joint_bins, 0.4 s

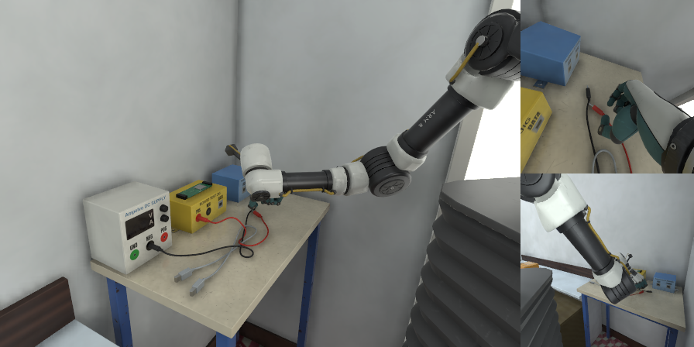R joints 7 33 83 -5 -108 140, 326 -570 41, 16 -25 -96, -81 -59 2, 10, tips 18 29 107, 18 65 108, 7 44 74, -10 40 66, -21 39 59. Torso joints 378. Camera 545 250 442, -24 -91 -33, -97 24 4

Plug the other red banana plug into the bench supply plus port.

138 125 119 130 119 142 26 128 128 128 128 128 128 128 128 128 128 128 128 128 128 128 128
